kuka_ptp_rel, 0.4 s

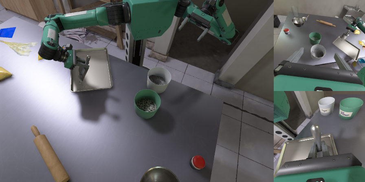R joints 123 110 -109 107 -45 96 -73, 353 -503 1077, 8 78 -62, 99 -13 -3, 17. L joints 76 38 -34 130 -92 82 27, 456 62 1267, 38 -75 -54, -88 -47 4, 110. Torso joints 626. Camera 1037 -502 1786, -50 25 -83, 34 94 8

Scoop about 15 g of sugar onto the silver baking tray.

R: PTP_REL {A1 2.35, A2 0.73, A3 -6.25, A4 -11.50, A5 12.66, A6 4.47, A7 -8.25}
R: GRIP(0.0)
L: PTP_REL {A1 -0.15, A2 0.06, A3 -0.02, A4 0.08, A5 -0.08, A6 -0.08, A7 -0.05}
SET_torso({t1 1.0})
